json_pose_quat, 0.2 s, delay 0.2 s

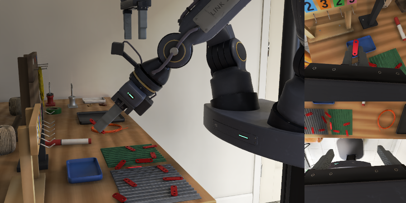R 429 -118 320, 0 0 -100, 0 -100 0, 110. L 583 98 127, 60 -37 -71, -50 -87 3, 13. Camera 748 782 303, -38 -91 -18, -92 38 0
{"right": {"position": [0.429, -0.118, 0.320], "rotation": [0.000, 1.000, 0.000, -0.001], "gripper": 0.110}, "left": {"position": [0.583, 0.098, 0.127], "rotation": [0.112, 0.894, -0.233, 0.365], "gripper": 0.013}}

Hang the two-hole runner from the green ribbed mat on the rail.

{"right": {"position": [0.429, -0.119, 0.320]}, "left": {"position": [0.615, 0.131, 0.133], "rotation": [0.078, 0.863, -0.140, 0.478], "gripper": 0.011}}
